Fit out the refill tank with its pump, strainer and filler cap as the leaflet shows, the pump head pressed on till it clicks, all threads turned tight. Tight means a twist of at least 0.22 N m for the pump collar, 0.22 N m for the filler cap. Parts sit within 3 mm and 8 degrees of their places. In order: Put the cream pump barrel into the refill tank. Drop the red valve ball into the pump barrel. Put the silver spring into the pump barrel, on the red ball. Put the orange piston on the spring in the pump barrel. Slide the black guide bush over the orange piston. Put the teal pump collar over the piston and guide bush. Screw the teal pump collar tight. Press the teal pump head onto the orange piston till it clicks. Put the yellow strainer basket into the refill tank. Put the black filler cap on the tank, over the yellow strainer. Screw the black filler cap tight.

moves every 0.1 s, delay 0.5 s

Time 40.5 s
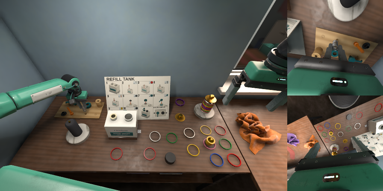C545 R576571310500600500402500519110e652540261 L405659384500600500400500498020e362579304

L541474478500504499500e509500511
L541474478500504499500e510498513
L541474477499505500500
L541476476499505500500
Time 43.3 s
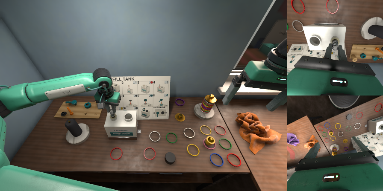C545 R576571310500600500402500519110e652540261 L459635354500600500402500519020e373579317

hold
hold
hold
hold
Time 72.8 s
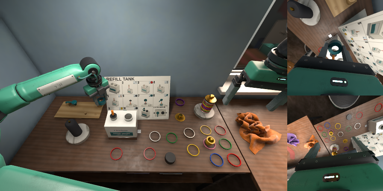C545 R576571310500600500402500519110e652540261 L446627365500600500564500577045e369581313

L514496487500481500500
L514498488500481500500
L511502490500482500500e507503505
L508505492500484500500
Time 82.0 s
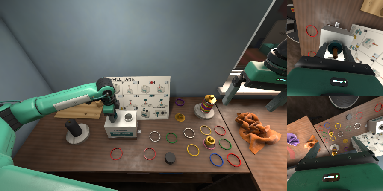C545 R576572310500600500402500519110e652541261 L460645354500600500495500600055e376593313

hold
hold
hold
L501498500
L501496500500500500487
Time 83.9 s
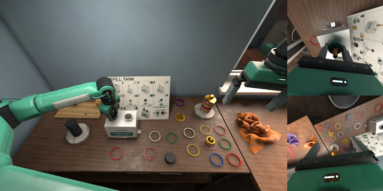C545 R576571310500600500402500519110e652540261 L460645354500600500559500581045e375589315

L500499501500553500500
L501499501500553500500
L501499501500554500500
L501499501500554500500
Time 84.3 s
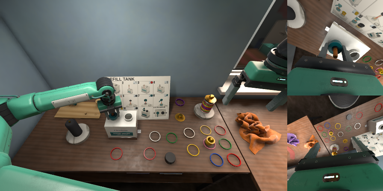C545 R576571310500600500402500519110e652540261 L460645353500600500599500514045e374586316

L501499500500553500500e501491504
L501499500500553500500
L501499500500554500500
L502499500500554499500
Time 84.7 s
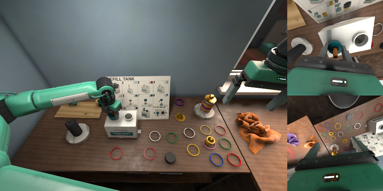C545 R576571310500600500402500519110e652540261 L459645353500600500579500438045e374583317

L502499500499554499500
L502499499499554500500
L501499499500553500500
L501499499499553500500e502493504
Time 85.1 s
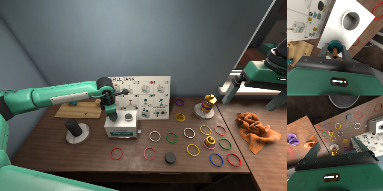C545 R576571310500600500402500519110e652540261 L459645354499600500510500400045e374580317

L501499499499554500500
L501499499499554500500
L501499499499554500500
L501499499500554500500
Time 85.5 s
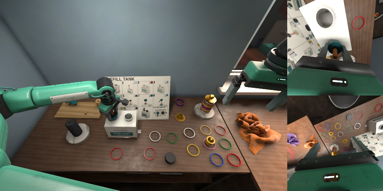C545 R576571310500600500402500519110e652540261 L459645354500600500435500424045e374579318

L500499499500553500500
L500499499499551500500e503493504
L500499499499541500500
L500499499500529500511
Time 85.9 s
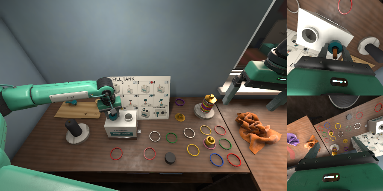C545 R576571310500600500402500519110e652540261 L459645354500600500400500495045e374576319

L500499499500515500500
hold
hold
L500499499500498500500
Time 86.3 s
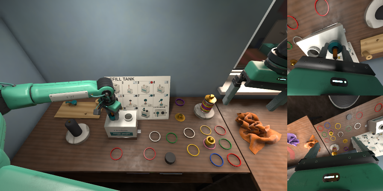C545 R576571310500600500402500519110e652540261 L460645354500600500425500566045e374574319

L500499499500487500500
L500499499500473500500
L499499499500460500500
L499500499501451500500
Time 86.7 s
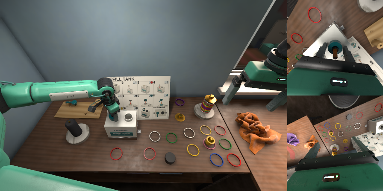C545 R576571310500600500402500519110e652540261 L460645354500600500439500579056e374573319

L500499499501447500500
L500499499500446500500e501504500
L500499499500447500500
L500499499501447500500
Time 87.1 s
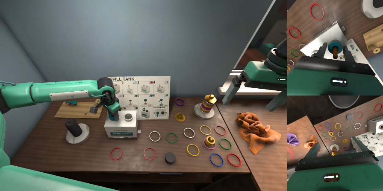C545 R576571310500600500402500519110e652540261 L460645354500600500419500559056e374575319

L500500498501446500500
L499499499500446500500
L500499499500447500500e501504500
L500499499501447500500
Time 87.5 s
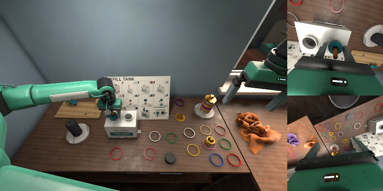C545 R576571310500600500402500519110e652540261 L460645354500600500401500484056e374577319

L500500499501447500500
L500500499500446500500
L500499499500446500500
L500499499501447500500e500504499
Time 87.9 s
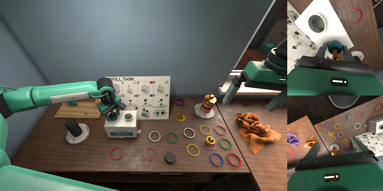C545 R576571310500600500402500519110e652540261 L459645354500600500443500418056e374579318

L500499499501447500500
L500499499500446500500
L500499499500446500500
L500499499500447501500
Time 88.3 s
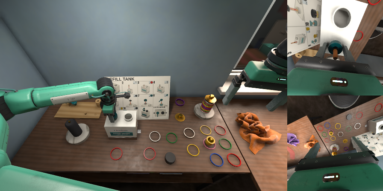C545 R576571310500600500402500519110e652540261 L460645354500600499520499402056e374582317

L500500498500447501500e502505500
L499499499501447500500
L499499499501447500500
L500500499500446500500
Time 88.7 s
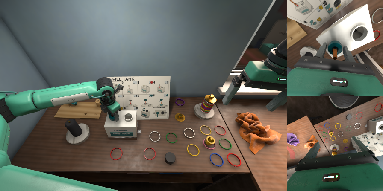C545 R576571310500600500402500519110e652540261 L460645354500600500585500447056e374585316

L500499499500446500500
L500499499500447501500
L500499499501447501500e503506500
L500499499501448500500
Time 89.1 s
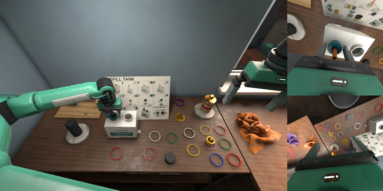C545 R576571310500600500402500519110e652540261 L459645354500600500597500524056e374587315

L500499499501459500500
L500499499500472500500
L500500499500485500500
hold
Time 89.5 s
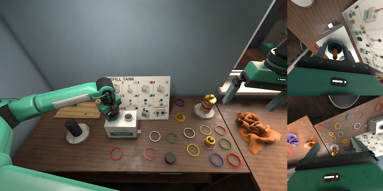C545 R576571310500600500402500519110e652540261 L460645354500600500550500587056e375591314

L500499499
L500499499500500500484
hold
L500499499
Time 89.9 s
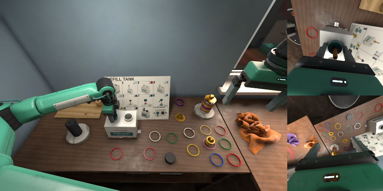C545 R576571310500600500402500519110e652540261 L459645354500600500497500600056e375593313

hold
L500499499500502500500
L500499499500511500500
L500499499500522500500
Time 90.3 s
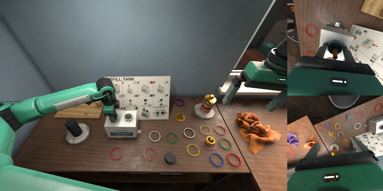C545 R576571310500600500402500519110e652540261 L460645354500600500495500600045e375593313

L500499499500532500500
L500499500500538500500
L500499500499541500500e500491505
L500499500499542500500
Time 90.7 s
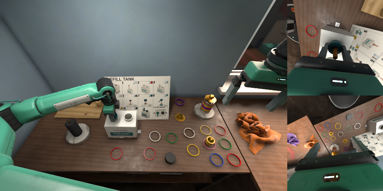C545 R576571310500600500402500519110e652540261 L460645353500600500502500600045e375593313

L500499500499542500500
L500499500499541500500
L500499500499537500500
L500499500500533500500
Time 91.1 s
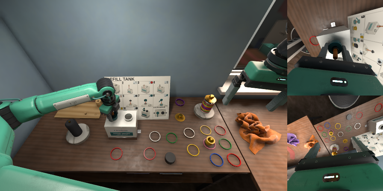C545 R576571310500600500402500519110e652540261 L460645354500600500553500585045e375590315

L500499500500531500500
L500499500500529500500
L500499500500518500500
L501499500500507500500
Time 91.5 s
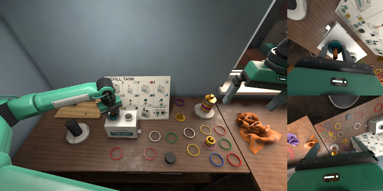C545 R576571310500600500402500519110e652540261 L460645353500600500592500539045e374588315

hold
hold
L500498499500514500500
L500498499500527500500
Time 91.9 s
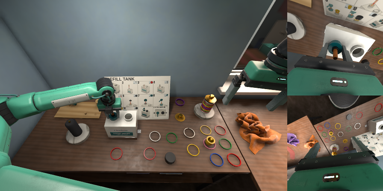C545 R576571310500600500402500519110e652540261 L459645354500600500600500502045e374586315

L501499499500529500500
L500499498500524501500
L500499499500515500500
hold
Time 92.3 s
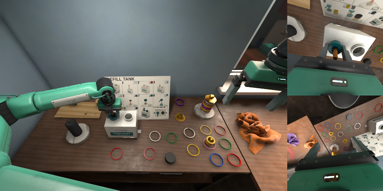C545 R576571310500600500402500519110e652540261 L459645354501600500600499495045e374586315

hold
hold
L500499499500507500500e502496503
L500499499500513500500
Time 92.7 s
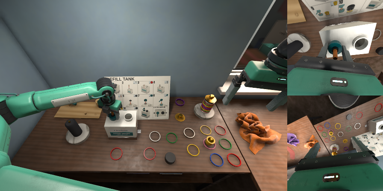C545 R576571310500600500402500519110e652540261 L459645354500600500593499463045e374585316

L500499498500516500500
L500499498500516500500
L500499499500511500500
hold
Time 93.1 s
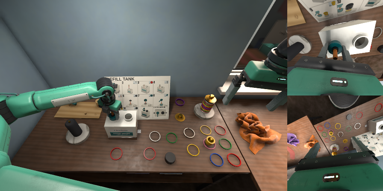C545 R576571310500600500402500519110e652540261 L459646354500600500591500459045e374585316

hold
L500499499500502500513
hold
hold
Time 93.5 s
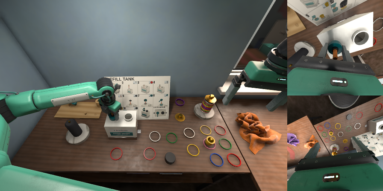C545 R576571310500600500402500519110e652540261 L460646354500600500582500443046e374584316

hold
hold
hold
L500492499
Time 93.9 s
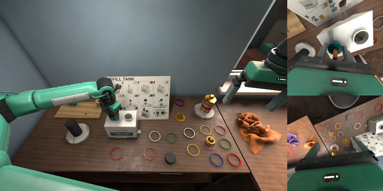C545 R576571310500600500402500519110e652540261 L460645354500600499582500442058e374584316

L500483499
L500470499
L499460499
L495460502500504500500
L488467507500509500500
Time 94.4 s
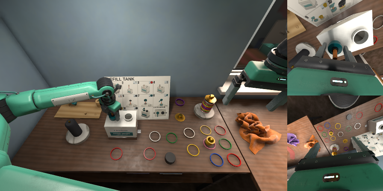C545 R576571310500600500402500519110e652540261 L460645354500600499581500441058e374583316

L475484514500512500500
L463500521500513500500
L457511525500513500500
L455516526500513500494
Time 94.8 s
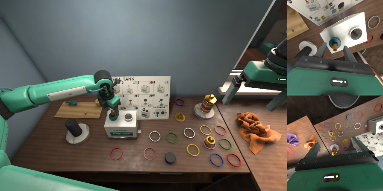C545 R576571310500600500402500519110e652540261 L459632354500600500581500441058e373578317

L455519526500513500500
L456520526500514500500e491497490
L456520525501514501500
L457519525501514501500
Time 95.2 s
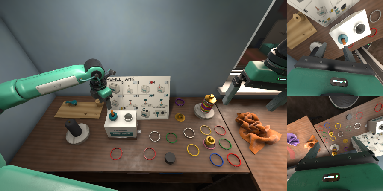C545 R576571310500600500402500519110e652540261 L447627361500600500569500427058e366575312

L457520525500514500500
L456520526500513500500
L456520526501513500500
L457520525501514500500
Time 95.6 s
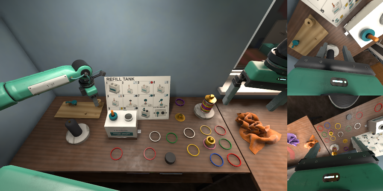C545 R576571310500600500402500519110e652540261 L428636374500600499552499415052e362574307

L457519525501514500500
L457519526501514501500
L458520526500514501500
L459521525500513500500
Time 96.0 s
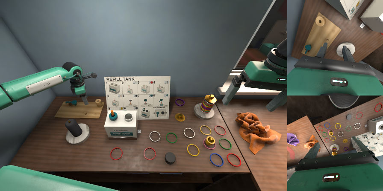C545 R576571310500600500402500519110e652540261 L409645385500600499534499406052e362576306

L463523522501513500500
L470523518501512501500
L481519512501508501500
L492514506500505501500
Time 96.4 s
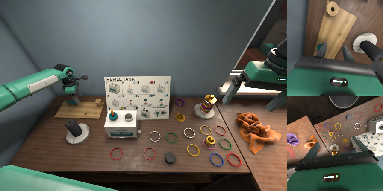C545 R576571310500600500402500519110e652540261 L392653396500600500516500401052e365578308

L498507501
hold
L501498499501500500500
hold
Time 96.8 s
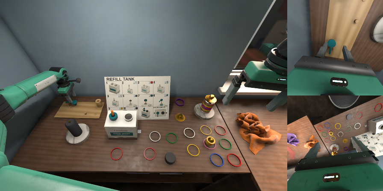C545 R576571309500600500402500519110e653540261 L375665406500600499496500400052e375584317

L501499499
L501504499
L502509500
L502513500
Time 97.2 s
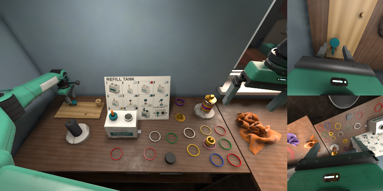C545 R576571309500600500402500519110e652540261 L373668408500600499493499400052e377585318

L501514500
L500513499
L501510498
L501505498
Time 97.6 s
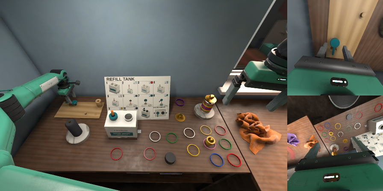C545 R576571309500600500402500519110e652540261 L373669408500600500493500400052e378587319

hold
hold
L501498499500500500478
hold
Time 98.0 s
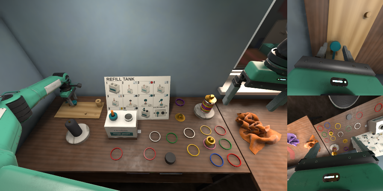C545 R576571309500600500402500519110e652540261 L373676408500600500493500400052e382590320

hold
hold
hold
L500498498500500500493
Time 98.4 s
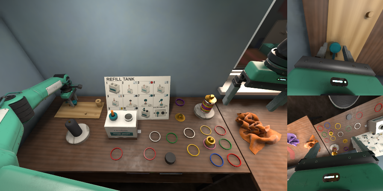C545 R576571309500600500402500519110e652540261 L374677408500600500493500400050e382590320

L500498498500500500504
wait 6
L502498499
hold
hold
hold
L501492498
L502484498500499500500
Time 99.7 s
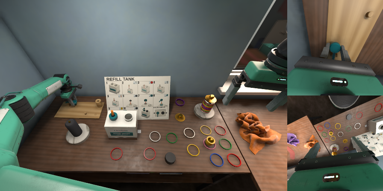C545 R576571309500600500402500519110e652540261 L374677408500600500493500400036e382590320

L505474496500494500500
L511468492500489500500
L520467486501485500500
L530470480500482500500
L536473477500481500500
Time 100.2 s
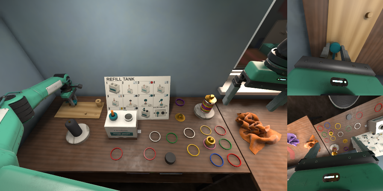C545 R576571309500600500402500519110e652540261 L374676408500600500493500400036e382589320

L538475476500480499500
L540477475500480499500
L541478474500480499500e492489495
L542478474500480500500e494492495
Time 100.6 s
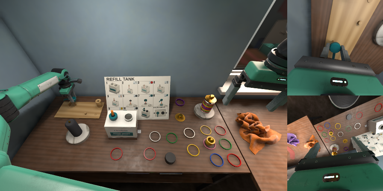C545 R576571309500600500402500519110e652540261 L380662404500600500511500401036e370582313

L541477474499480500500e497495498
L542478474499481499500
L541477474500480499500
L541478474500480500500
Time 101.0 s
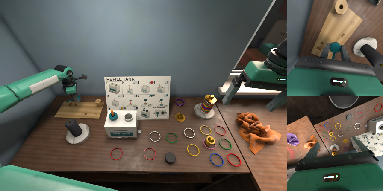C545 R576571310500600500402500519110e652540261 L397652394500600500540500408036e363577307

L541478475500480500500
L542478475500480500500
L541478474500480500500
L541478474499481499500
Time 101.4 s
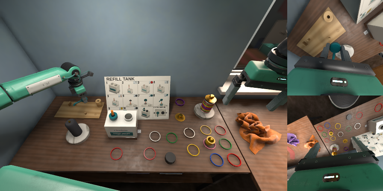C545 R576571310500600500402500519110e652540261 L414642382500600500565500424036e361574305

L541478474499481499500
L541479474500480500500e515499517
L540480474500480500500e517500518
L536486476500482500500e519502518
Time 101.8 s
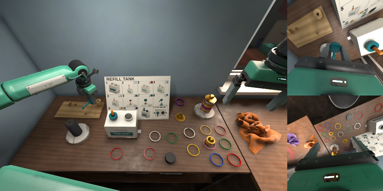C545 R576571310500600500402500519110e652540261 L432633371500600501585501447036e363574308

L530494480500484500500e517505515
L519503488500489500500e512505510
L509509494500494499500
R499499499 L502507497500497499500
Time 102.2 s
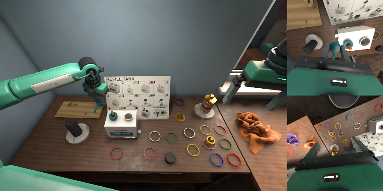C545 R576571310500600500402500519110e652540261 L449624360500600500596500474036e369574314

hold
hold
hold
hold
